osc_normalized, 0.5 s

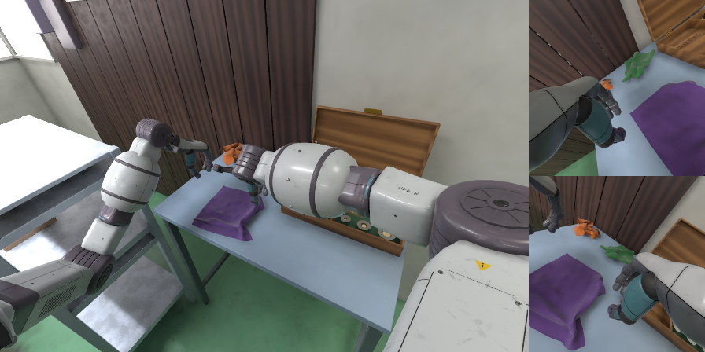R 738 171 989, -1 11 -99, 97 23 1, 33, tips 21 32 153, 30 85 154, 6 85 154. L 760 453 988, 1 -1 -100, -100 6 -1, 31, tips 21 -33 153, 30 -84 154, 6 -85 154. Base. Camera 239 -205 1554, 65 45 -61, 52 -85 -8

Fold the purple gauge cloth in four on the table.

[-0.187, 0.025, -0.131, -0.056, -0.034, 0.477, 0.46, 0.000, -0.005, 0.000, 0.000, -0.001, 0.002, 0.000, 0.005, 0.004, -0.265, -0.110, -0.118, 0.002, -0.001, -0.113, 0.46, 0.000, 0.014, 0.002, 0.000, -0.001, -0.001, 0.000, 0.012, 0.000, 0.000, 0.000, 0.000]
